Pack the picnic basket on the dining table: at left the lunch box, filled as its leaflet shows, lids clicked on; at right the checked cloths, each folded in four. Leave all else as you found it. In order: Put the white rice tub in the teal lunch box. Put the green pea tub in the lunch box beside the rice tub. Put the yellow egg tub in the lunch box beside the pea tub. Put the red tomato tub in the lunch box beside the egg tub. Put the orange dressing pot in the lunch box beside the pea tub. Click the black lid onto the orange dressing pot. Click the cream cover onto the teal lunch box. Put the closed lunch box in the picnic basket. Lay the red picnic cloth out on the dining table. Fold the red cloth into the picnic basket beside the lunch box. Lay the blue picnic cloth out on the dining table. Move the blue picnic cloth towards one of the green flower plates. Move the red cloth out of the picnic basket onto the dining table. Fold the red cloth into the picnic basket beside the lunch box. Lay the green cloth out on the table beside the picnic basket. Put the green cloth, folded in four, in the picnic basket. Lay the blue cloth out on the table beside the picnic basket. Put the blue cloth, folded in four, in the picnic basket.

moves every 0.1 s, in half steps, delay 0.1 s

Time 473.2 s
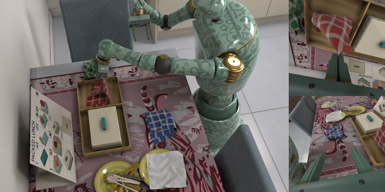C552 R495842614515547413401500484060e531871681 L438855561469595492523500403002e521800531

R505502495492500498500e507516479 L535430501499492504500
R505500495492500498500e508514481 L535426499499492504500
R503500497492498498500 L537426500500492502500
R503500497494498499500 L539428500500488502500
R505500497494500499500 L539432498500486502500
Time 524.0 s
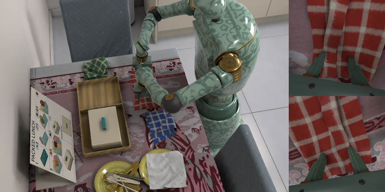C552 R495906607500600492400499495050e514852682 L498906561499600500600501497050e531830499

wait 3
R504502501500500498494 L504502499500500498495
R506502499500500498490 L506504499500500498490
R506504499 L506504499
R508504500498498498496 L508504500500500498496
R510504500 L508504500
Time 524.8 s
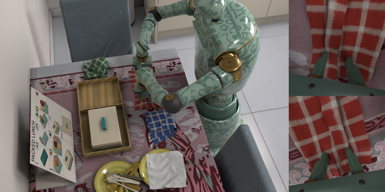C552 R495906607500600491400500494037e514852682 L498906561500600500600500497036e531830499

R510504502500500498495 L508504500500500498495
R510504502 L510504500
R510504500500500498495 L510504500500500500496
R510504500 L510504500
R510504502500500498496 L508504500500500498495
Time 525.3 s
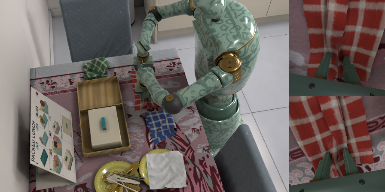C552 R497906607500600491400500494027e514852682 L500906561499600500600501497028e531831498

R510504502 L508504500
L508504500
hold
R506504501
hold
hold
